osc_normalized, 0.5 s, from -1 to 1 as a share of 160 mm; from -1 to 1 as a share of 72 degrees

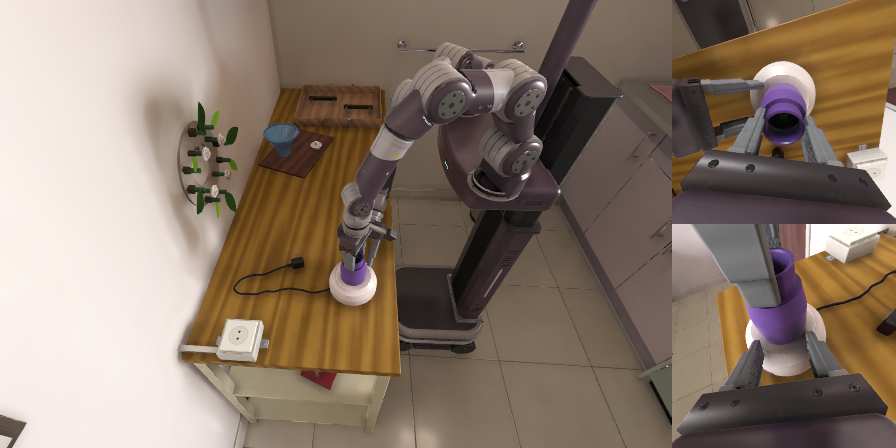R 397 263 74, 26 78 -56, 95 -31 0, 60. L 411 312 147, 0 2 -100, 45 89 2, 50. Base. Camera 427 853 897, 4 -66 -75, -100 -5 -1

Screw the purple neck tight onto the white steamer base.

[0.000, 0.000, 0.000, 0.000, 0.000, 0.000, -0.27, -0.001, -0.003, -0.003, -0.009, -0.011, -0.767, 0.10, 0.000, 0.000, 0.000]
